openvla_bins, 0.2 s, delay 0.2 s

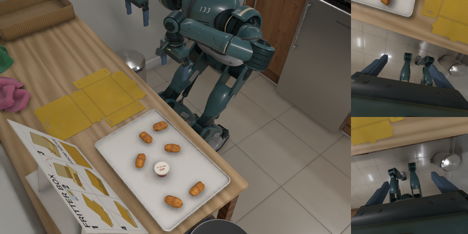R -163 -427 1363, -1 66 75, -65 -58 49, 110. L -6 -183 1231, -1 66 75, -65 -58 49, 110. Base. Camera 1777, 1 -66 -75

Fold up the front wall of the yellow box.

128 128 128 128 128 128 255 128 128 128 128 128 128 255 141 138 124
